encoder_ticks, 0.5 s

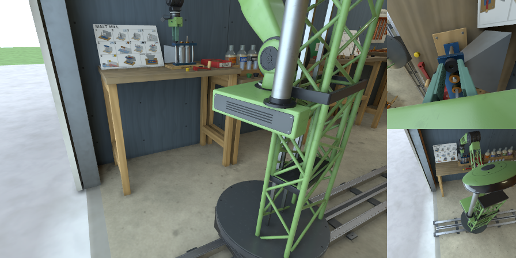R joints 8 37 92 0 51 -89, 892 -125 968, 0 0 -100, 99 -16 0, 27. Torso joints 560. Base. Camera -367 773 1018, 70 -59 -40, -64 -77 1
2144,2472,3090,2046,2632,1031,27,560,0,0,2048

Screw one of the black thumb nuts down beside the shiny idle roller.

2145,2472,3090,2048,2633,1551,0,561,0,0,2048
